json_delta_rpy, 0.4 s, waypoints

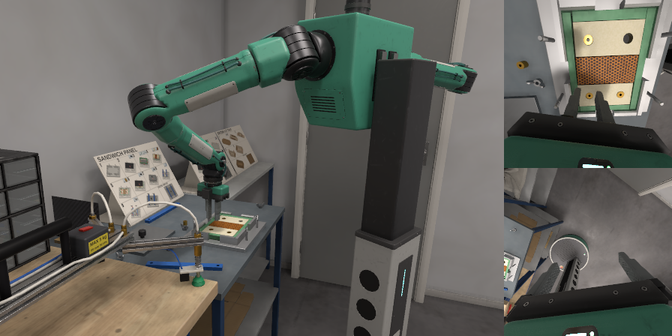R 285 -488 462, 0 0 -100, -35 -94 0, 110. L 409 269 76, 0 0 -100, -96 -29 0, 27. Base. Camera -576 971 550, 72 -65 -24, -66 -75 2

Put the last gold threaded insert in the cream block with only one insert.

{"right": {"position": {"x": -0.1, "y": 0.0, "z": 0.0}, "rotation": {"roll": 0.0, "pitch": -0.1, "yaw": 0.0}}, "left": {"position": {"x": 141.7, "y": 29.6, "z": -6.2}, "rotation": {"roll": -0.1, "pitch": 0.2, "yaw": 4.1}, "grip": 0.27}}
